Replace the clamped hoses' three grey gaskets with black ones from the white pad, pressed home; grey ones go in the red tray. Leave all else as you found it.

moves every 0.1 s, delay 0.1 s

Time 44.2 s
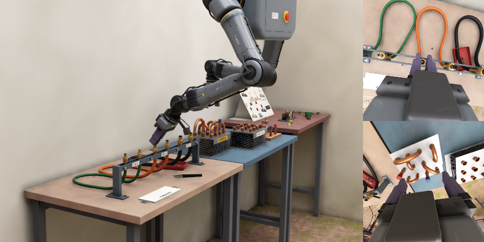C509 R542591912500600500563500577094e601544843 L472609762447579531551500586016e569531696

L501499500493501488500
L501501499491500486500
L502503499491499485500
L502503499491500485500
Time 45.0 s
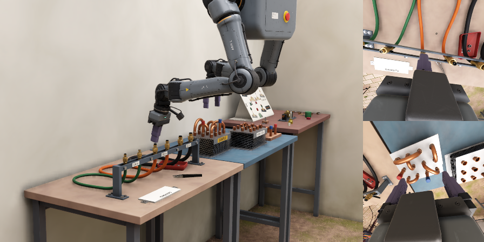C509 R542591912500600500563500577094e601544843 L473608761481598511551500586000e559540710

L502503499492500486500
L502504499495500491500
L501506499
L502511498
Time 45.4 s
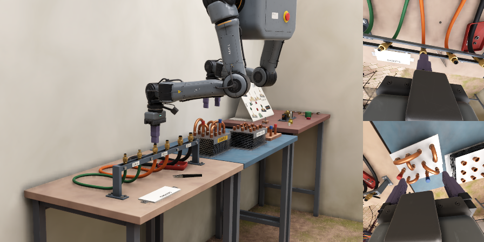C509 R542591913500600500563500577094e601544843 L474610761500600501551500586000e554544726

L502514498
L503515498
hold
hold
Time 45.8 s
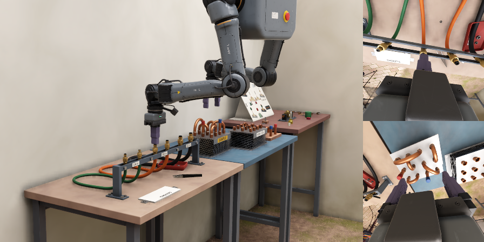C509 R542591912500600500563500577094e601544843 L474611761500600500551500586000e554544725

L502507499
L501499499
L500494500
L499490500
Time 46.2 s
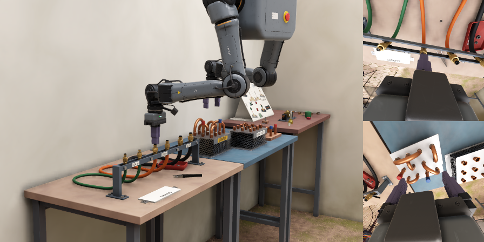C509 R543591912500600500563500577094e601544843 L474610760501600500551500586000e554544726

L499492500
Le502498497
hold
L500500500e502499494
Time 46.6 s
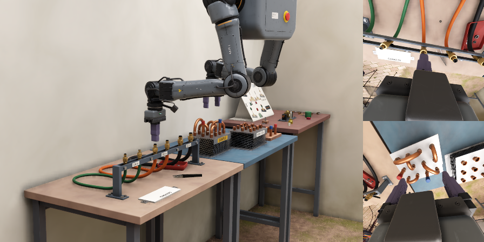C509 R542591912500600500563500577094e601544844 L474608761500600500551500586000e555544726

Le502500494
L499497498500500500510
L496487493500501500500
L491480486500503500500e501500507
